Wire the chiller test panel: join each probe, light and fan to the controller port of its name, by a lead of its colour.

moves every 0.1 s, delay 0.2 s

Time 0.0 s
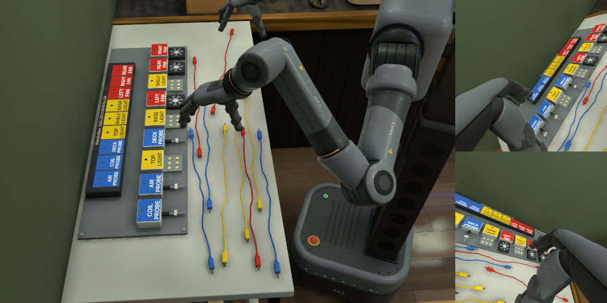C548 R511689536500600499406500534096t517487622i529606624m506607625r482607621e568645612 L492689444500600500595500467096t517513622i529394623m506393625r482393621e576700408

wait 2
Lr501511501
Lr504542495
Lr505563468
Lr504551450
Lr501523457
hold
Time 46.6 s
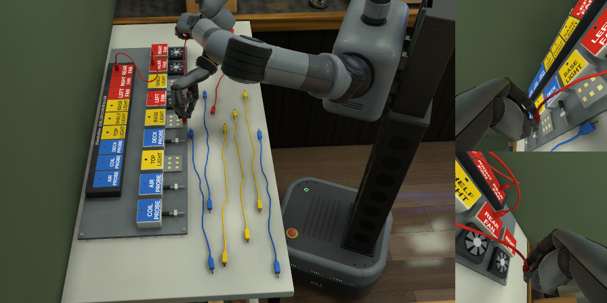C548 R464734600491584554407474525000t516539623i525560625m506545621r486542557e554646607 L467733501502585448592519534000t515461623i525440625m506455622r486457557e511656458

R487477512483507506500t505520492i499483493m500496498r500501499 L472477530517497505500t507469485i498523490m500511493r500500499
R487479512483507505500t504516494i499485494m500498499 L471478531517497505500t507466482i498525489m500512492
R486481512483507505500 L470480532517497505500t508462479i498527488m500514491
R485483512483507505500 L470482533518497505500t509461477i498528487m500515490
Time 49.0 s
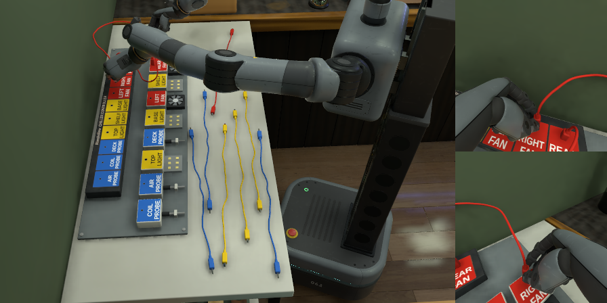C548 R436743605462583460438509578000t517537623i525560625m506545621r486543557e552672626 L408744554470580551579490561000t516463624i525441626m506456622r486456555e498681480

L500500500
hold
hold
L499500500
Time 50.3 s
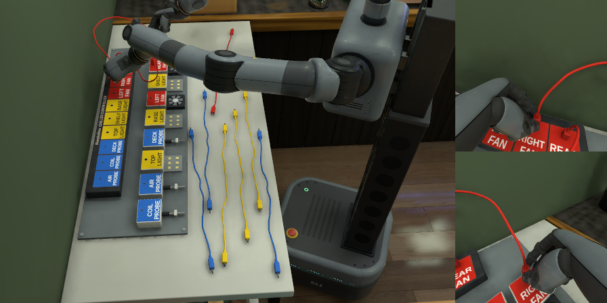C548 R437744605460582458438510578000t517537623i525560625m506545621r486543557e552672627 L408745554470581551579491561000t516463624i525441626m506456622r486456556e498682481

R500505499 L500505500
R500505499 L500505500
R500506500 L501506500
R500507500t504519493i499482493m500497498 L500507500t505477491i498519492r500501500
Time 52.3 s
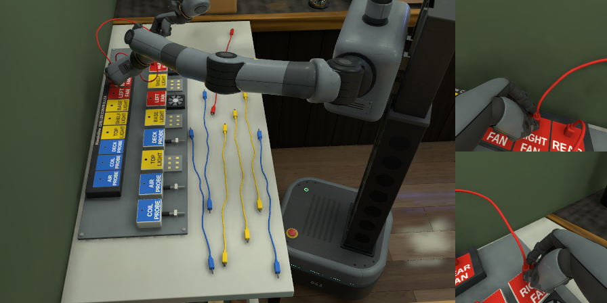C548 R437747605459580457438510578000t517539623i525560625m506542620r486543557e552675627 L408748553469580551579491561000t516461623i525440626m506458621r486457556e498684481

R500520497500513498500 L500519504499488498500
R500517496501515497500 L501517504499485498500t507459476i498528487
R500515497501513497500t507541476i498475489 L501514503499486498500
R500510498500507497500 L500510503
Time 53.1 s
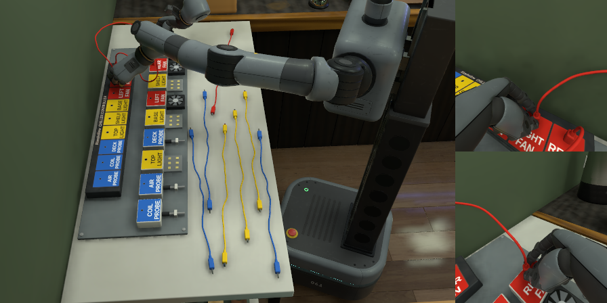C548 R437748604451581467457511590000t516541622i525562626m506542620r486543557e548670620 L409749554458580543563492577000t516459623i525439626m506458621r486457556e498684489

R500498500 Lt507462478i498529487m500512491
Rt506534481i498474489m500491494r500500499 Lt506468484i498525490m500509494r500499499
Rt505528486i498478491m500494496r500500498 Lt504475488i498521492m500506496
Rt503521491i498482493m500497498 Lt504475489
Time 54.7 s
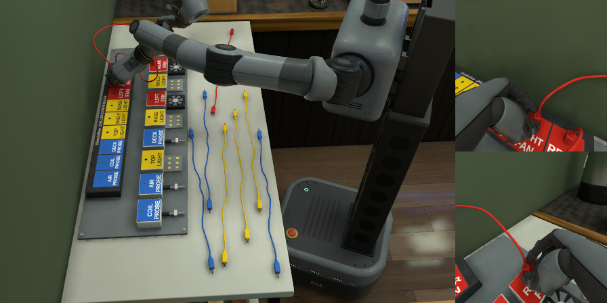C548 R438746605452581467457510590012t516533623i525568625m506555622r487542558e550668621 L409748553459581542563491577012t516467623i525433626m506445623r487458558e498682487

R513461510507497496500i500495500r500499505 L511459487492503498500r500501505e505473487
R512455510510496494500t501499500 L511453489488505497500m500498500r500501504
R512453510512494492500r500500502 L511451490486506496500i500501500m500499500r500501503
R513454509513493491500 L512453491484507495500r500500502
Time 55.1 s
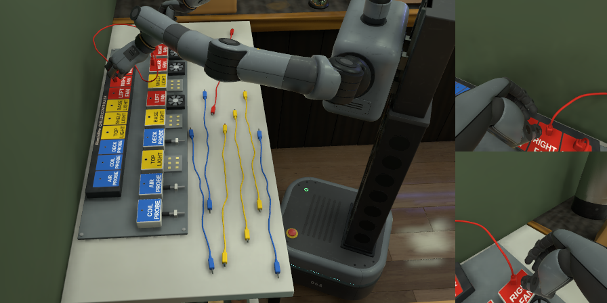C548 R443733609456586473454505589019t516530623i525566625m506564624r487540565e554660623 L413734548463585536565497576019t516471624i525435625m506437625r487459564e500674482

R514459508514494491500 L513458491483507496500
R514465508515494491500 L516465493483507496500
R516471509515493491500 L518471494483506495500
R518478510514493491500 L521478494483506495500
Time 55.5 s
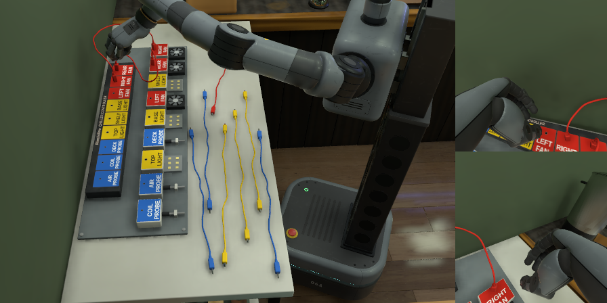C548 R450713614471595490445492583019t517529623i525564625m506564624r487540566e561650623 L420713544473595516574510566019t516471624i525435625m506436625r487460567e504662481

R521484510514493491500 L525484495483507496500
R524491511515494491500 L530491495483507496500
R526496512515494491500 L533496496483507495500
R528502512515493491500e515487500 L536502496483507495500
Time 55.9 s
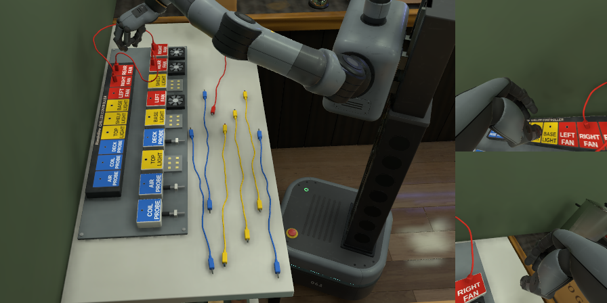C548 R459706619484598509436483575019t517529623i525564625m506564624r487540567e567644623 L431706541480598494581520555019t516471624i525435625m506436625r487460567e507655481

R529508513515493491500 L538508496483507495500
R530512513514494491500e514494505 L540513497483506495500
R531516514514494491500e513501511 L540517497483506495500
R531521514515493491500e511501510 L541521497483507495500
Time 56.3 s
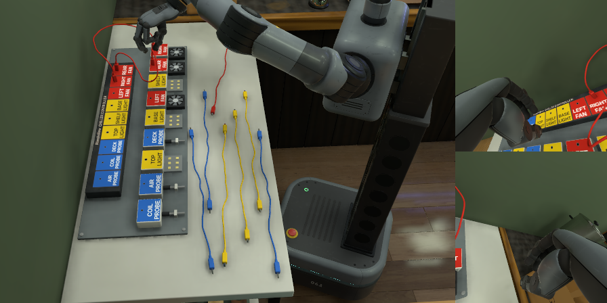C548 R472708626495595530426476563019t517529623i525564625m506564624r487540567e574640624 L447708538486595472588525541019t516471624i525435625m506436625r487460567e509651481

R531526514515493490500e508505512 L541524497484507495500
R531528513515494490500e505506511 L541528497484506495500e502496516
R531532512514494491500e503511513 L540532497483506494500e505494524
R530535512514494491500e500512511 L539535497483507494500e508492531
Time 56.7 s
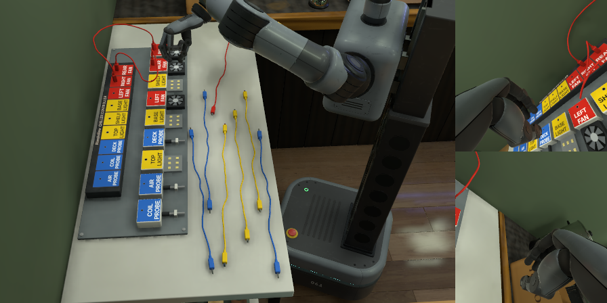C548 R486718632504586550417475550019t517529623i525564625m506564624r487540567e578641629 L465718537488587451593527525019t516471624i525435625m506436625r487460567e510650485

R528538513515494491500e496516511 L538538498484507495500e507498534
R526541512515494491500e490517508 L535541498484506495500e507504539
R523543509513494492500 L530542497484506495500e505510540
R518541507511495493500 L523540498487505496500
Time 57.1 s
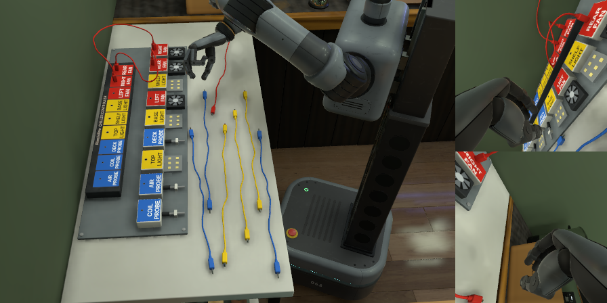C548 R497732638508575566411476538019t517529623i525564625m506564624r487540567e577646633 L480731535488575435596524510019t516471624i525435625m506436625r487460567e512648495

R513536504510496494500 L517537498490504496500
R507528502507497496500 L509528499493503497500
R503520500504498497500 L504519500496502498500
R501509500 L502509500
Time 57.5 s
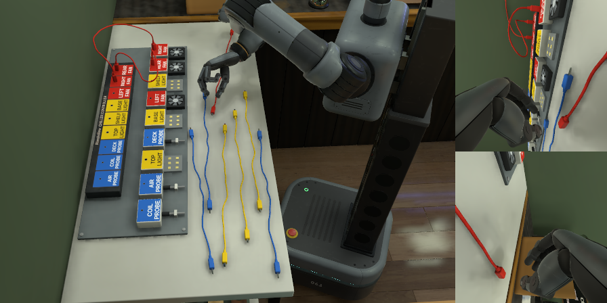C548 R504749641510561578406480527019t517529623i525564625m506564624r487540567e567654632 L489748534487562422598519498019t516471624i525435625m506436625r487460567e513657512

hold
L500499500500500500500
hold
hold
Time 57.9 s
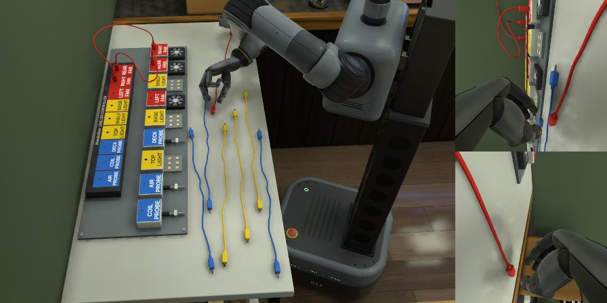C548 R504751641510560579405481526019t517529623i525564625m506564624r487540567e566655631 L489750534487561422598518497019t516471624i525435625m506436625r487460567e512659513

R500503500500499500500 L500504500
R500506500500498500500 L500507498
R499509500500498500500 L499511498
R499511500500498500500 L499513499500499500500
R500511500 L499513499
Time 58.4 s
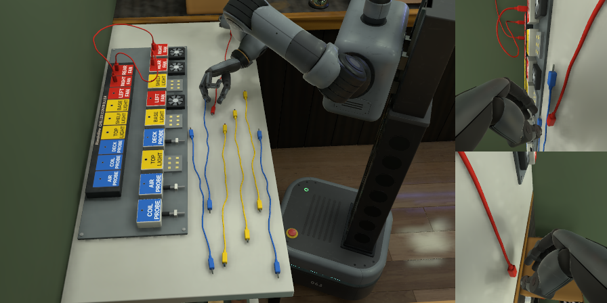C548 R504753641508560579405481524019t517529623i525564625m506564624r487540567e565656631 L489752534487560421598518497019t516471624i525435625m506436625r487460567e512660514

R500510500 L500511499
R500508500 L500508500
R500506500t500502500i500497500m500498500 L500506500t500496500i500503500m500503500
R500504500t500505500i500495500m500496500 L500504500t500494500i500505500m500505500
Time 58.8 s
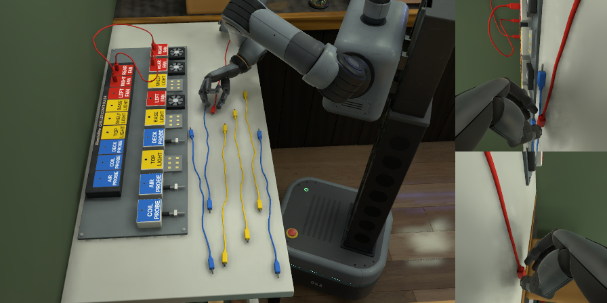C548 R504758641507560579405481523019t517529623i525564625m506564624r487540567e562659631 L489757534487560421598518498019t516471624i525435625m506436625r487460567e511664515

R500502500i500495500m500496500 Lt500494500i500505500m500505500
Rt500504500i499494500m500496500 L501501500t500494500i499506500m500505500
R501502500t500504500i499493499m500496500 Lt500495500i499507500m500505500
Rt500504500i499492499m500495500 Lt500499500i500503499m500505500
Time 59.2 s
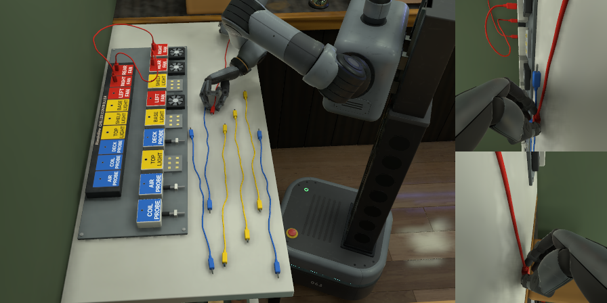C548 R504759641507560580405481523011t517533624i525562625m506560624r487540567e562659631 L489759534487560421598519498010t516466624i525439625m506441625r487460567e511665516

Rt500499500i500497499m500495500 L500502499m500505500
Rm500495500 Lt501495498i499507498m500501499
Rt500503499i499494498m500500499 Lt501490497i499509498m500501498r500500498
Rt501508498i499492498m500500499r500500499 Lt502487496i499511497m500502498r500500497
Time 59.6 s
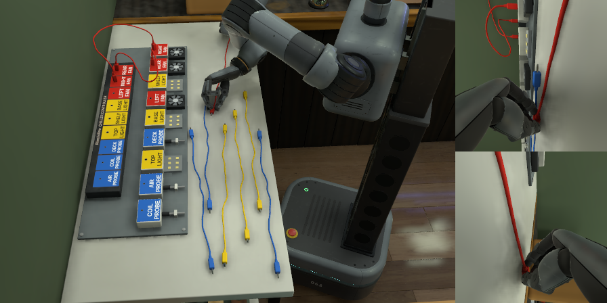C548 R504759641507560580405480523007t517534624i525560626m506554624r487540567e562660631 L489759534487560421598519498006t516465624i525439625m506446625r487460567e511665516

Rt501512497i499490497m500499498r500500497 Lm500503499
R501500500t501511497i499489497m500497499 L501499499r500500497
R501497500r500500497 L501496499r500500497
R501492500t502509497r500500497 L500491500t502490497m500500499r500500497
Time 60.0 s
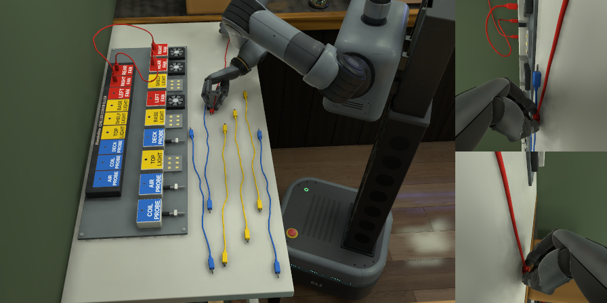C548 R504759641507560580405480523003t516537623i525560626m506553623r487540565e562659631 L489758534487560421598519498002t516463623i525440626m506448623r487460564e511665516

R501486500t503506498i499490497m500501500r500500497 L500487500t502492498i499510497m500498500r500500497
R501482500r500500497 L500483499
R500481500i499491497r500500497 L500481499t503494499i499508498r500499497
R500488500t502505499i499493498m500501501r500501498 L500487500m500499501r500499499
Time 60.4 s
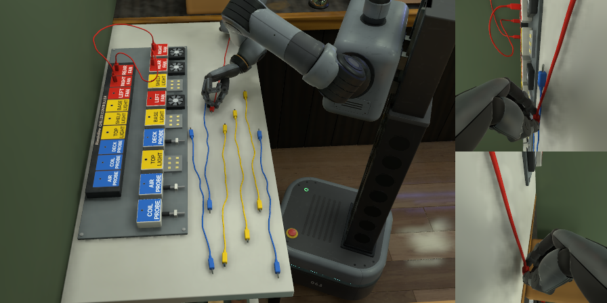C548 R504755641507560579405481523003t516536623i525559626m506552623r487540561e565656631 L489754534487560421598518498002t515463624i525440626m506448623r487459560e512661514

Rm500501501
Rr500501500 Lt502493498r500500501
Ri499494498r500501501 Lr500500501
R499498499t502508498i499493498m500499500 L499499500t502491497m500501499r500500501
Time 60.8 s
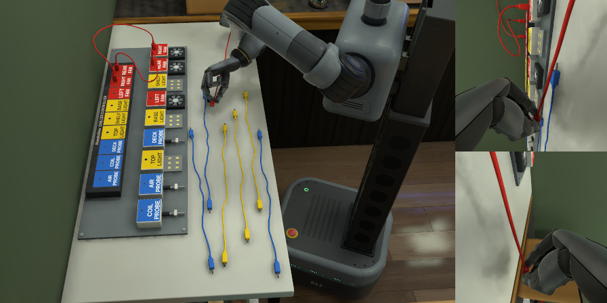C548 R504751641507560579405481523005t516535624i524558626m506553624r487541558e567654631 L489750533487560421598518498004t516464624i525441626m506446624r487459559e512658512

R496492495496500501500t503515495i499490496m500496498r500500501 L495492500504499501500t503485495i499511496m500504498
R492484490491500502500t503521492i499486494m500493496r500500499 L489484501510498501500t504478492i499515495m500507497
R488476484487500502500t504521492 L482476502514498501500i499516494m500506497r500499498
R484471479484500502500t504522492i499483494m500496498r500501498 L477472502517497501500t505477491i499518494m500505498
